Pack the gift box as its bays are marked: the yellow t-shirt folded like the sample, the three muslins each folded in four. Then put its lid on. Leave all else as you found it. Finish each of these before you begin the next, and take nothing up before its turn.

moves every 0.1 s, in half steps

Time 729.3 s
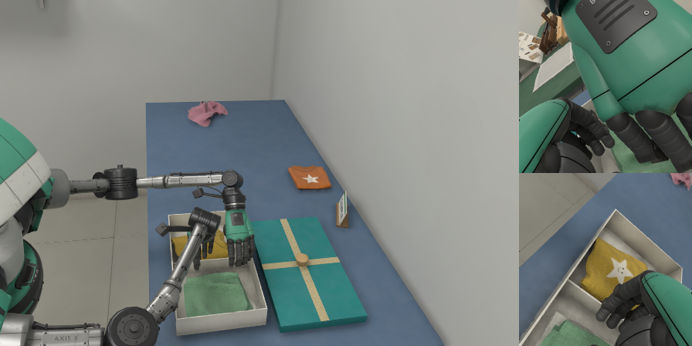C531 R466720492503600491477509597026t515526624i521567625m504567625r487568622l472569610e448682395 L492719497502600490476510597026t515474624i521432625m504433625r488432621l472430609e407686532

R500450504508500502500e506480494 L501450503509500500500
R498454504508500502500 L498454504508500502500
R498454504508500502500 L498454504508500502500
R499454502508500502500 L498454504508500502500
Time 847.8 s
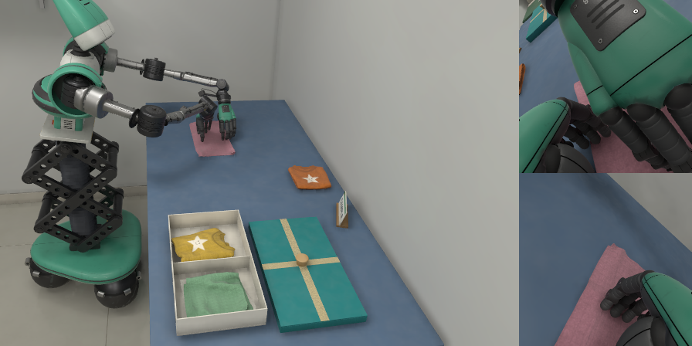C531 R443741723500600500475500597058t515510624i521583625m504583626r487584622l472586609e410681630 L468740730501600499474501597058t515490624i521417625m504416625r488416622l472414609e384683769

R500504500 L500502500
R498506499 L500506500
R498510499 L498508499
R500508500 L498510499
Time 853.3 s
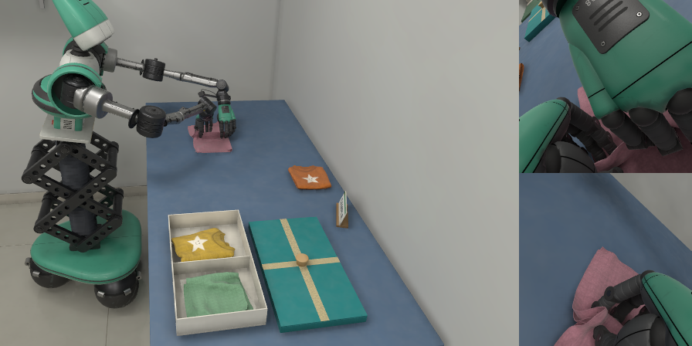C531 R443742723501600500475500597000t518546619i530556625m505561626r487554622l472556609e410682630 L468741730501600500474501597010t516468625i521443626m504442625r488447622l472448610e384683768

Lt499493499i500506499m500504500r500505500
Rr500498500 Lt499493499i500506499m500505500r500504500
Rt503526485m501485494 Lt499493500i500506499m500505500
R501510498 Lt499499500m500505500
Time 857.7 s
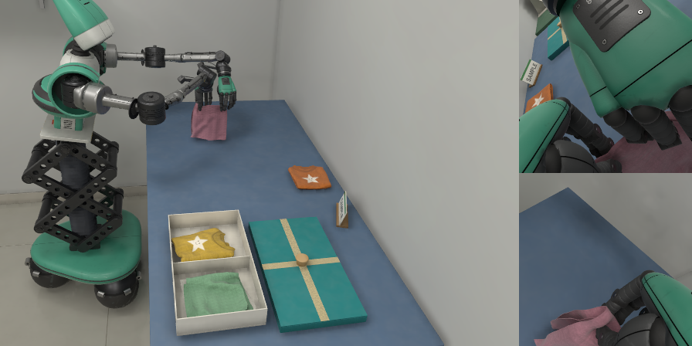C531 R442708723500600499475501597000t515548620i521560626m504559626r487551622l472552609e411667628 L467707730501600499474501597000t517462625i522448626m507449626r488453622l472451609e384670774

R495454497e501476498 L496454498
R495456497e499474497 L494456499
R495456497 L495454497
R494454499 L495454497502500501500
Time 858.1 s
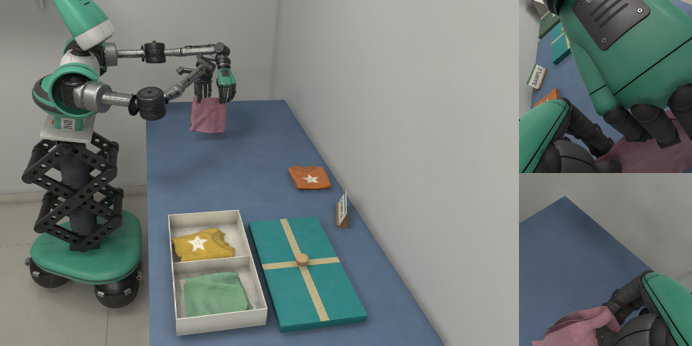C531 R441698722500600499475501597000t515548620i521560626m504558626r487551622l472552609e411663627 L466696730500600499474501597000t517462625i522448626m507449626r488453622l472451609e384664775

R495454497 L496456495502502501500
R495454497 L495456497
R495456497 L495454497
R494456499499502502500 L494454499
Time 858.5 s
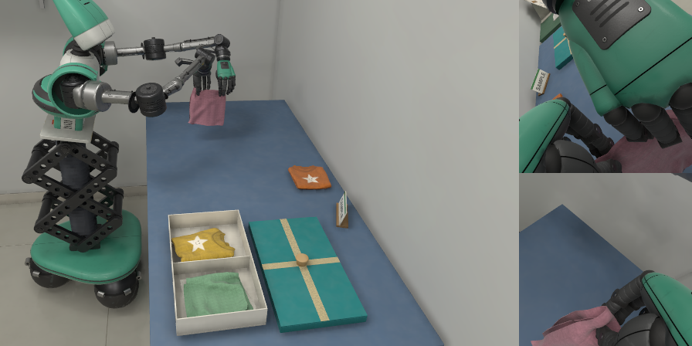C531 R440689722500600499475501597000t515548620i521560626m504558626r487551622l472552609e411659628 L465688729500600500475500597000t517462625i522448626m507449626r488453622l472451609e385660773

R495458497 L495458497
R496472498 L496472498
R496488498
hold
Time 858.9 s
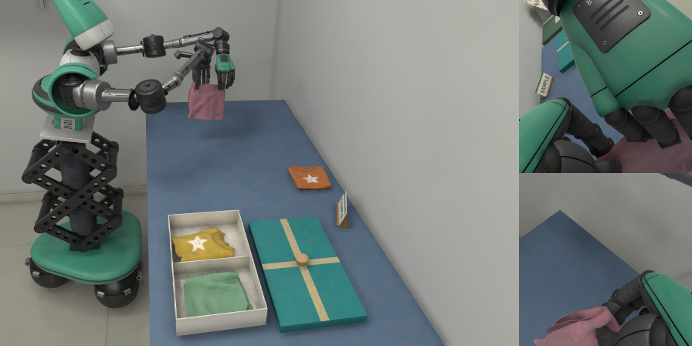C531 R439683721499600499475501597000t515548620i521560626m504558626r487551622l472552609e411657628 L464682729500600500475500597000t517462625i522448626m507449626r488453622l472451609e385657772

hold
hold
hold
hold
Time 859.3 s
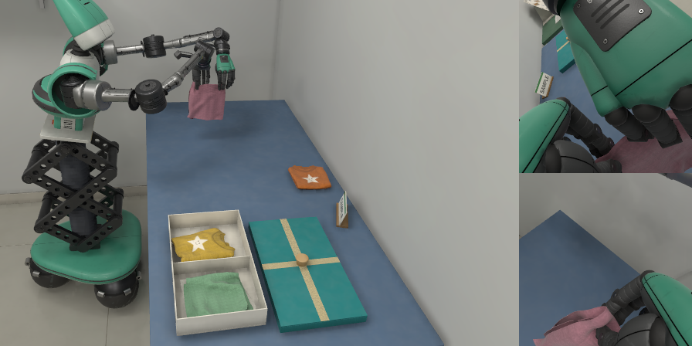C531 R439683721499600498475501597000t515548620i521560626m504558626r487552622l472552609e411657628 L465682729500600500475500597000t517462625i522448626m507449626r488453622l472451609e385657772

hold
hold
hold
hold
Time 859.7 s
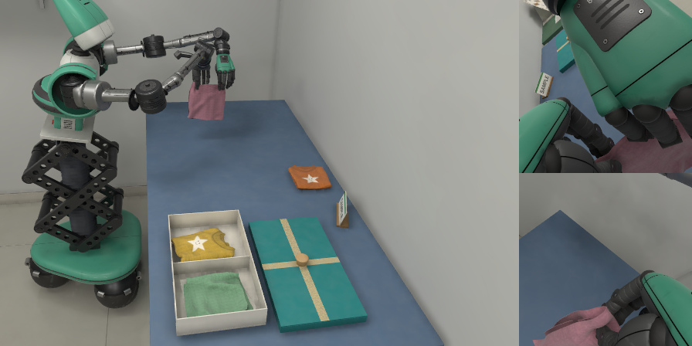C531 R439683721499600498475501597000t515548620i521560626m504558626r487552622l472552609e411657628 L465682729500600500475500597000t517462625i522448626m507449626r488453622l472451609e385657772

hold
hold
hold
hold
B500498500
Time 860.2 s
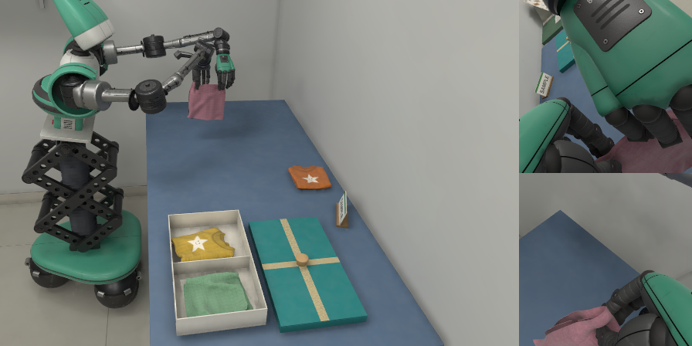C531 R439683721499600498475501597000t515548620i521560626m504558626r487552622l472552609e411657628 L465682729500600500475500597000t517462625i522448626m507449626r488453622l472451609e385657772

B500495500
B499491500
B499488500
L499500497502500501500 B499484500
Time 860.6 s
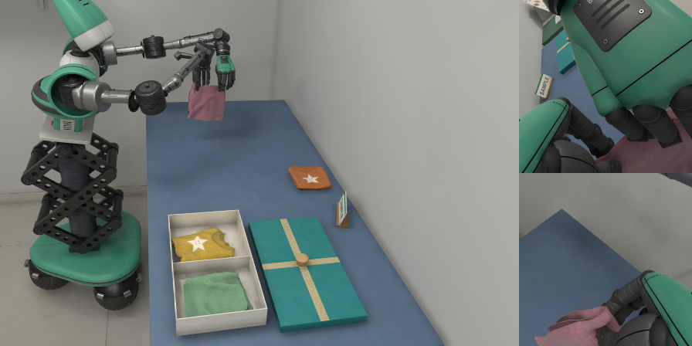C531 R440683717499600498475501597000t515548620i521560626m504558626r487552622l472552609e411657625 L465682725500600500475500597000t517462625i522448626m507449626r488453622l472451609e385657769

B499480500
B498476500
B498472500
B498469500
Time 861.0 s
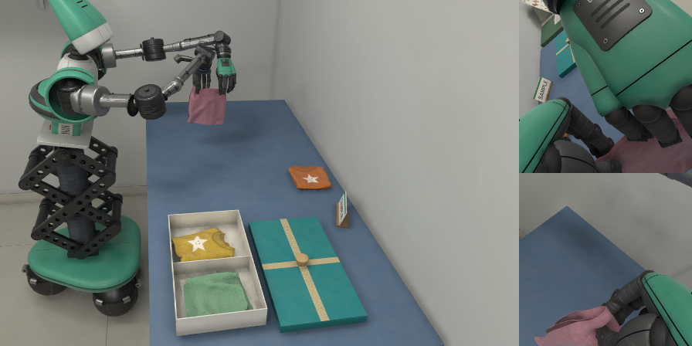C531 R441683708499600498475501597000t515548620i521560626m504558626r487552622l472552609e413657616 L467682715500600501475499597000t517462625i522448626m507449626r488453622l472451609e387657760

B498465500
B497462500
B497458500
B497456500
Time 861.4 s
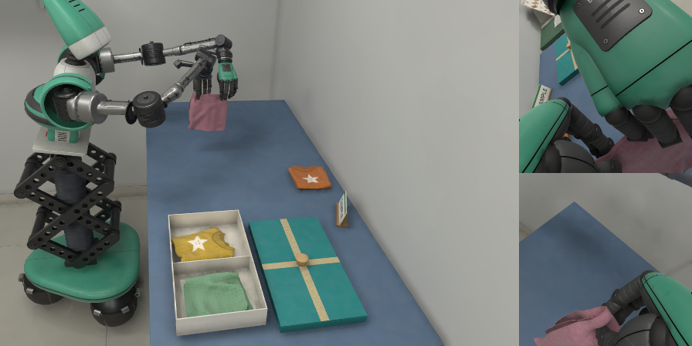C531 R444683692499600498475501597000t515548620i521560626m504558626r487552622l472552609e415657601 L469682700500600501475499597000t517462625i522448626m507449626r488453622l472451609e389657745

L499498497 B497453500
B497450500
B497446500
B496444500
